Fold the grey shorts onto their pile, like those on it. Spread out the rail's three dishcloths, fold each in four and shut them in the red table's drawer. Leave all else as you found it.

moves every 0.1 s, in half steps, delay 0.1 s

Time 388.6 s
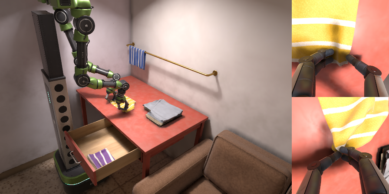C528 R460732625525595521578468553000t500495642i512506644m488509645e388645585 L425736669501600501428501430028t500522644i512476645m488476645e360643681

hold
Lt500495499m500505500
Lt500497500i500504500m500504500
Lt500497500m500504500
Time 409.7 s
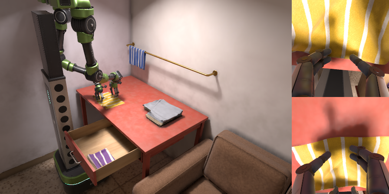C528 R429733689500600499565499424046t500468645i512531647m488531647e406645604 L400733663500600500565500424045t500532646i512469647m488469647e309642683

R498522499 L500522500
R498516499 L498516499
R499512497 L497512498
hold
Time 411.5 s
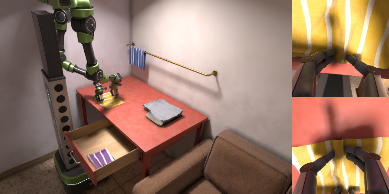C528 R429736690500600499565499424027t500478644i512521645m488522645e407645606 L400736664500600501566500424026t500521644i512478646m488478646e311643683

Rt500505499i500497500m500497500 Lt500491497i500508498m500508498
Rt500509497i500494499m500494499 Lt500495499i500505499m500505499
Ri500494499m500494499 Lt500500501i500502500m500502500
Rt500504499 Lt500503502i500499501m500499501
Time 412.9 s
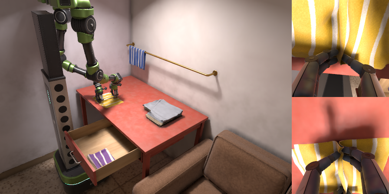C528 R429737689500600499565500424002t500492642i512511645m488511645e407645606 L400737664500600500566500424004t500509642i512488644m488487644e311643683

Rt500504499i500495499m500495499 Lt500487494i500511496m500512496
Rt500512494i500489496m500489496 Lt500487494i500512496m500512496
Rt500517491i500485494m500485494 Lt500486493i500513495m500513495
Ri500486494m500485494 Lt500486493
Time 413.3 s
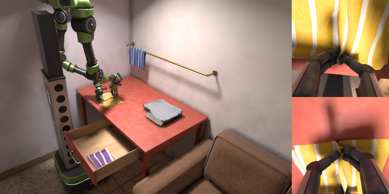C528 R429737689500600499565500424000t500493642i512508644m488509645e407645606 L400737664500600500566500424000t500506641i512491644m488491644e311643683

Rt500516492 Lt500485493
R499502497 L498502499
Lt500485492i500513494m500513494
Lt500485492i500514494
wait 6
R498498499 L498498499
R498492499 L498492499
R498480499 L498482499
R499470497m500485493 L499470497
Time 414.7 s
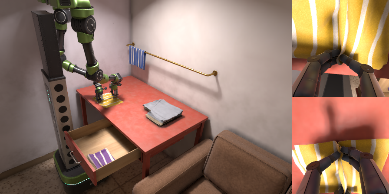C528 R429736689500600499565500424000t500493642i512508644m488509645e407645605 L400736664500600500565500424000t500506642i512491645m488491644e311643683

R498464499t500516491i500486494 L499464497
R499464497 L498464499t500485492
R500464500 L498464499
R499464497 L500464500
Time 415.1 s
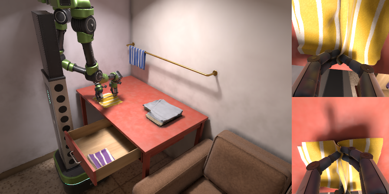C528 R429731689500600499565500424000t500493642i512508645m488509645e406645603 L400731664500600500566500424000t500506642i512491645m488491644e309642683

R498470499 L501470498m500514494
R498478499 L500480500
L499490497
Lt500485492
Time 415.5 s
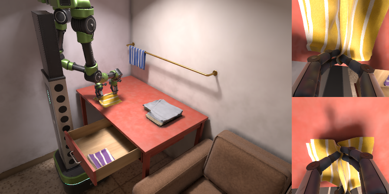C528 R429725689500600499565500424000t500493642i512508645m488509645e405645601 L400725664500600500565500424000t500506642i512491645m488491644e307642683

R498498499 L499498497i500514494
hold
hold
R498494499 L498494499
R499490497 L498490499
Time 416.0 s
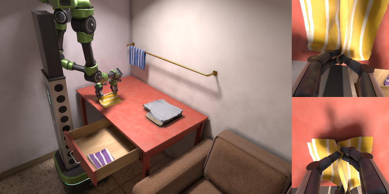C528 R429725689500600499565500424000t500493642i512508645m488509645e405645601 L400725664500600500566500424000t500506642i512491645m488491644e307641683

R499482497 L498482499
R499474497 L498474499
R498464499 L498466499
R498458499 L498460499
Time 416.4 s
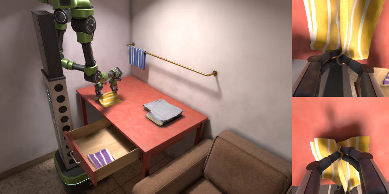C528 R429722689500600499565500424000t500493642i512508645m488509645e405646600 L400722664500600500566500424000t500506642i512492645m488491644e306641683

R498456499 L498456499
R498454499 L499454497
R498452499 L499452497
R498452499 L499452497
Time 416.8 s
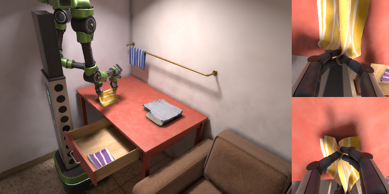C528 R429715689500600500565500424000t500493642i512508645m488509645e404646599 L400715664500600500566500424000t500506642i512492645m488491644e304641683

R499452497 L498452499
R499454497 L500452500
R499454497 L500454500
R498454499 L498456499
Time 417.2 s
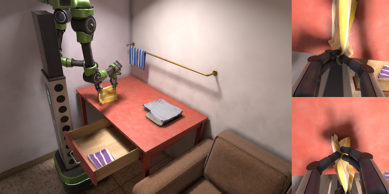C528 R429705689500600500565500424000t500493642i512508645m488509645e403646598 L400705664500600500566500424000t500506642i512492645m488491644e303640683

R498458499 L499460497
R498466499 L499466497
R498474499 L499474497
R500482500 L498482499
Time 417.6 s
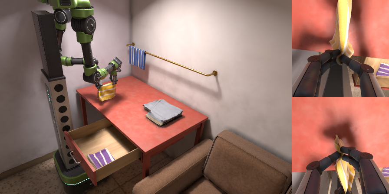C528 R429699689500600499565500424000t500493642i512508645m488509645e403646598 L400699664500600500566500425000t500506642i512492645m488492644e303640683

hold
L498496499
R498498499
hold
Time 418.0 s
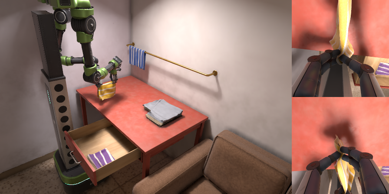C528 R429697689500600499565500424000t500493642i512508645m488509645e404646598 L400697664500600500566500424000t500506642i512492645m488492644e303640683

hold
hold
hold
R499498497
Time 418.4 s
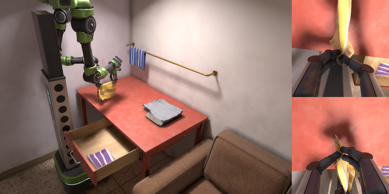C528 R429697689500600499565499424000t500493642i512508645m488509645e404646598 L400697664500600500566500424000t500506642i512492645m488492644e303640683

L498498496
hold
hold
hold
hold
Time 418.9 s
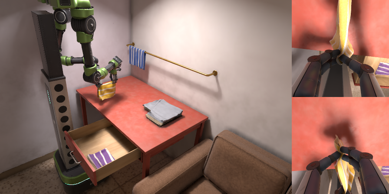C528 R429697689500600499565500424000t500493642i512508645m488509645e403646598 L400697664500600500566500424000t500506642i512492645m488492644e303640684

B500500499
B500500495
B500500488
B500500480
B500500472
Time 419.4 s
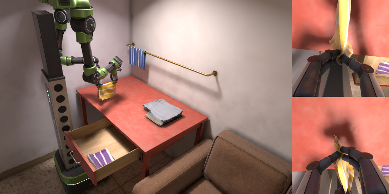C528 R430697687500600499563499423000t500493642i512508645m488509645e403646597 L401697663500600500564500423000t500506642i512492645m488492644e303640684

B500500465
B500500458
B500500451
B500500444
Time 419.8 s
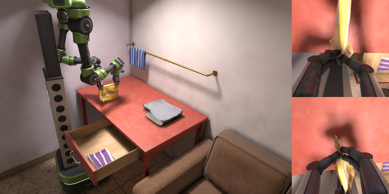C528 R437697678500600499554499416000t500493642i512508645m488509645e400646592 L405697657500600500555500416000t500506642i512492645m488492644e310640689

B500500439
B500500434
B500500429
B500500424
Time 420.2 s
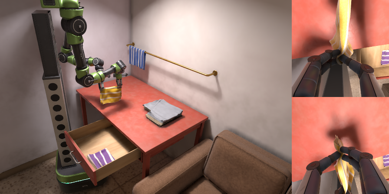C528 R445697661500600499538500407000t500493642i512508645m488509645e394646584 L410697646500600500538500408000t500506642i512492645m488492644e322640695

B500500421
Lt500485492 B500500419
B500500417
B500500415
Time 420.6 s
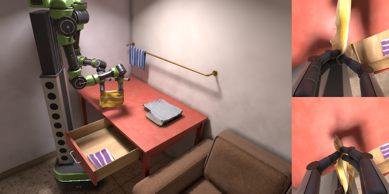C528 R451697638499600499515500401000t500493642i512508645m488509645e383646576 L413697632500600500515500401000t500505642i512492645m488492644e339640700

B500500415
B500500415
B500500416
B500500418
